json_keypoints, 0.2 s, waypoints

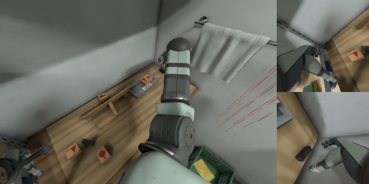R 313 -817 956, -17 -36 -92, 90 -44 1, 73, tips 13 -4 105, 20 82 106, 5 82 105, -8 34 55. L 411 60 1057, -1 0 -100, -100 -1 1, 81, tips 13 10 103, 18 -89 104, 3 -89 105, -11 -90 102. Base. Head -59 49. Camera 94 -70 1466, 34 -56 -75, -85 -52 0
{"right": {"points": [332.8, -774.7, 1066.1, 271.2, -796.8, 955.5, 354.3, -837.8, 956.1], "thumb": [13.0, -3.6, 104.6], "index": [20.0, 81.7, 105.6], "middle": [5.4, 81.6, 105.3], "ring": [-8.4, 33.8, 55.5]}, "left": {"points": [412.1, 60.3, 1177.3, 360.6, 59.6, 1057.8, 461.2, 60.3, 1056.8], "thumb": [12.6, 10.3, 103.3], "index": [17.7, -89.0, 104.3], "middle": [3.4, -89.5, 105.3], "ring": [-10.6, -90.1, 102.1]}, "base": [0.0, 0.0, 0.000], "head": [-1.022, 0.849]}

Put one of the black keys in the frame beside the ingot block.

{"right": {"points": [332.0, -774.7, 1054.4, 270.5, -796.9, 943.7, 353.5, -837.7, 944.4], "thumb": [13.1, -4.1, 104.6], "index": [20.0, 81.5, 105.6], "middle": [5.4, 82.2, 105.3], "ring": [-8.4, 33.8, 55.6]}, "left": {"points": [412.2, 60.2, 1177.3, 360.6, 59.4, 1057.8, 461.2, 60.1, 1056.7]}, "base": [0.0, 0.1, 0.000], "head": [-1.019, 0.849]}
